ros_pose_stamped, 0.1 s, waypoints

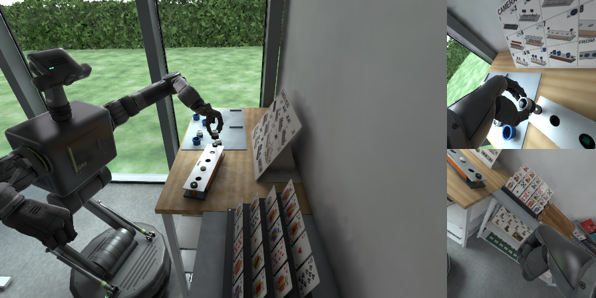R 344 -307 167, 0 0 -100, 94 33 0, 0, tips 21 44 80, 17 48 125, 6 43 74, -10 40 66, -22 39 59. L 474 364 133, 2 -1 -100, -49 -87 0, 24, tips 15 -27 124, 24 -67 125, 6 -66 125, -11 -42 56, -22 -42 51. Base. Camera 837 -506 654, -29 78 -55, 94 33 -3
right_pose: {position: {x: 0.3436, y: -0.3069, z: 0.1667}, orientation: {x: -0.580, y: -0.815, z: 0.001, w: 0.002}}
right_gripper: {position: 0.0000}
right_thumb: {thumb_x: 0.0212, thumb_y: 0.0440, thumb_z: 0.0803}
right_index: {index_x: 0.0172, index_y: 0.0479, index_z: 0.1245}
right_middle: {middle_x: 0.0061, middle_y: 0.0432, middle_z: 0.0743}
right_ring: {ring_x: -0.0101, ring_y: 0.0400, ring_z: 0.0659}
right_little: {little_x: -0.0221, little_y: 0.0390, little_z: 0.0594}
left_pose: {position: {x: 0.4737, y: 0.3641, z: 0.1332}, orientation: {x: 0.968, y: -0.252, z: 0.009, w: 0.002}}
left_gripper: {position: 0.0240}
left_thumb: {thumb_x: 0.0148, thumb_y: -0.0274, thumb_z: 0.1243}
left_index: {index_x: 0.0237, index_y: -0.0668, index_z: 0.1253}
left_middle: {middle_x: 0.0056, middle_y: -0.0660, middle_z: 0.1248}
left_ring: {ring_x: -0.0105, ring_y: -0.0423, ring_z: 0.0561}
left_little: {little_x: -0.0219, little_y: -0.0416, little_z: 0.0511}
base: {forward: 0.0000, left: 0.0000, turn_left: 0.000}

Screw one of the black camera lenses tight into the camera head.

right_pose: {position: {x: 0.3441, y: -0.3079, z: 0.1662}, orientation: {x: -0.575, y: -0.818, z: -0.002, w: 0.000}}
right_thumb: {thumb_x: 0.0220, thumb_y: 0.0449, thumb_z: 0.0808}
right_index: {index_x: 0.0170, index_y: 0.0479, index_z: 0.1249}
right_middle: {middle_x: 0.0060, middle_y: 0.0430, middle_z: 0.0745}
right_ring: {ring_x: -0.0100, ring_y: 0.0399, ring_z: 0.0663}
right_little: {little_x: -0.0222, little_y: 0.0386, little_z: 0.0594}
left_pose: {position: {x: 0.4815, y: 0.3045, z: 0.1060}, orientation: {x: 0.968, y: -0.252, z: 0.009, w: 0.004}}
left_gripper: {position: 0.0100}
left_thumb: {thumb_x: 0.0176, thumb_y: -0.0491, thumb_z: 0.1174}
left_index: {index_x: 0.0220, index_y: -0.0551, index_z: 0.1221}
left_middle: {middle_x: 0.0058, middle_y: -0.0578, middle_z: 0.1216}
left_ring: {ring_x: -0.0103, ring_y: -0.0424, ring_z: 0.0558}
left_little: {little_x: -0.0213, little_y: -0.0413, little_z: 0.0514}
base: {forward: -0.0001, left: 0.0000, turn_left: 0.000}
